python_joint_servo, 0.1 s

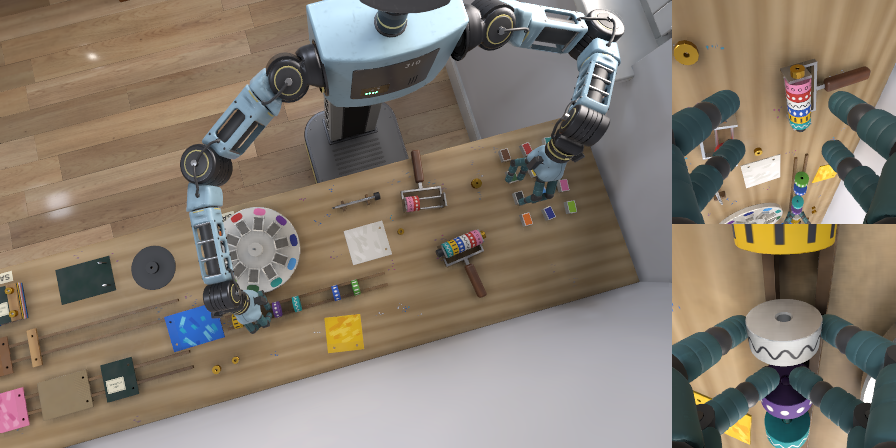R joints 53 64 -53 65 -93 67 -7, 569 -479 34, 33 17 -93, -94 2 -33, 38, tips 19 -27 131, 19 27 131, -19 11 127, -19 -11 127. L joints 41 74 -24 126 -93 86 42, 443 258 201, 33 -26 -91, 94 1 35, 54, tips 19 35 131, 19 -35 131, -19 -35 131, -19 35 131. Torso joints 673. Base. Camera 515 -253 1164, -12 4 -99, 27 96 0
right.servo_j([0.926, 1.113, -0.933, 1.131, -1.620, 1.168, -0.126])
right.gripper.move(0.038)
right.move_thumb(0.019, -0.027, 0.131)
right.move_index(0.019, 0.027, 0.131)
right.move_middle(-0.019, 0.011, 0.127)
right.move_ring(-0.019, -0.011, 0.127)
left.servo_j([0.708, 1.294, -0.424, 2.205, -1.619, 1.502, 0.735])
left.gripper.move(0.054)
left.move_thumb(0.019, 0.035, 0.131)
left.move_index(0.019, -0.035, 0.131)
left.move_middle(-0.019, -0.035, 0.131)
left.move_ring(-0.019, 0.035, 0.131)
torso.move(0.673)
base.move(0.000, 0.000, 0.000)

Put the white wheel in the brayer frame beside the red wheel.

right.servo_j([0.928, 1.114, -0.932, 1.131, -1.621, 1.171, -0.126])
right.gripper.move(0.023)
right.move_thumb(0.019, -0.020, 0.130)
right.move_index(0.019, 0.017, 0.129)
right.move_middle(-0.019, 0.018, 0.129)
right.move_ring(-0.019, -0.018, 0.129)
left.move_thumb(0.019, 0.036, 0.130)
